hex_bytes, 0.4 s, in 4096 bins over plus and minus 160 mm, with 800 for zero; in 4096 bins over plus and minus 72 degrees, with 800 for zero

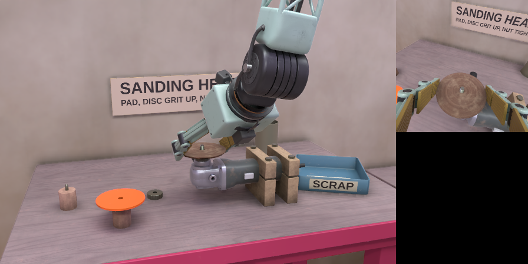R 9 294 908, -34 61 71, 90 0 44, 112. Camera 437, 0 27 96, 100 1 0

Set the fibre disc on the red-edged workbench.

8C07F87668008008005D3
